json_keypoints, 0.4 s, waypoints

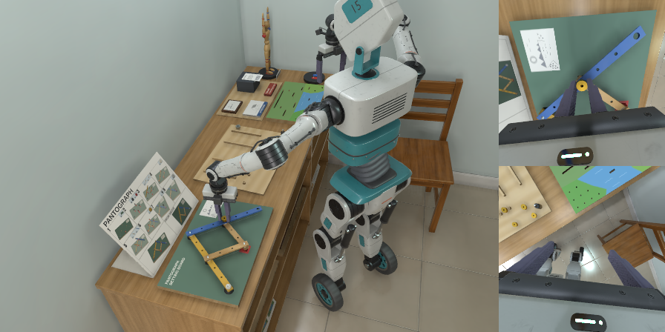R 417 -143 332, 0 0 -100, 0 -100 0, 128. L 156 631 70, 0 0 -100, -71 -71 0, 24. Base. Camera -918 1071 1344, 66 -36 -66, -53 -84 -8
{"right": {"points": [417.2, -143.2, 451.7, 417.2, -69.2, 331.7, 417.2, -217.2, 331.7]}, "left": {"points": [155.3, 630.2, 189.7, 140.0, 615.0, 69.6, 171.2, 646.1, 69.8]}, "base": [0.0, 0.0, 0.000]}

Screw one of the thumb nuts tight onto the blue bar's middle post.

{"right": {"points": [417.3, -143.4, 451.4, 417.3, -69.4, 331.4, 417.3, -217.4, 331.4]}, "left": {"points": [154.8, 630.5, 189.6, 125.8, 634.1, 69.5, 184.5, 627.0, 69.7]}}
